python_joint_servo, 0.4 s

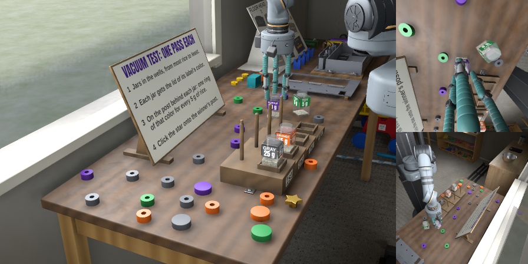R joints -42 69 53 90 -11 43 -15, 552 -83 81, 0 0 -100, -40 -92 0, 45. Torso joints 776. Base. Camera -234 1090 590, 63 -65 -42, -73 -68 -4
arm.servo_j([-0.732, 1.199, 0.917, 1.573, -0.192, 0.756, -0.257])
arm.gripper.move(0.045)
torso.move(0.776)
base.move(0.000, 0.000, 0.000)

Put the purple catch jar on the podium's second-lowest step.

arm.servo_j([-0.734, 1.201, 0.919, 1.574, -0.190, 0.750, -0.256])
arm.gripper.move(0.027)
